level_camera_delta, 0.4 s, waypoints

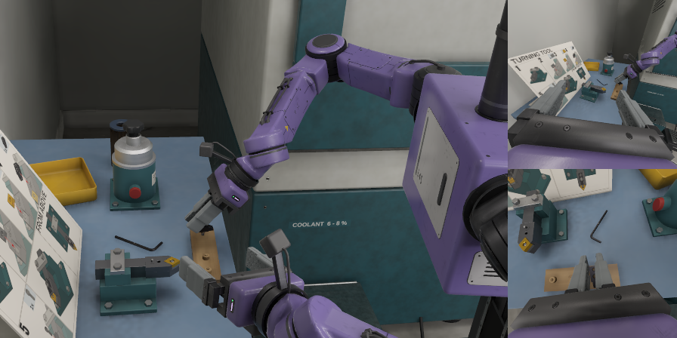R -65 776 1128, -64 76 -14, -22 0 98, 15. L -4 569 729, -53 18 83, 85 18 50, 94. Camera 842, 4 50 87, 100 -7 0

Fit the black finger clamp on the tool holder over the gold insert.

R465452433500500500497 L500500500
